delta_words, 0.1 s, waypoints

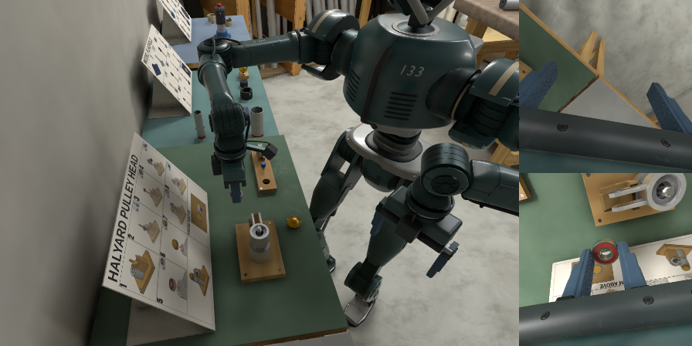R -68 568 528, 1 100 1, 15 1 -99, 30. L 263 532 341, 0 100 1, 66 0 -76, 110. Base. Camera 746, -1 69 72, 100 2 0

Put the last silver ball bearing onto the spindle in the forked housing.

R right 56 down 5 near 77 tipaway 0 close 30 L right 0 tipaway 0 B500500500
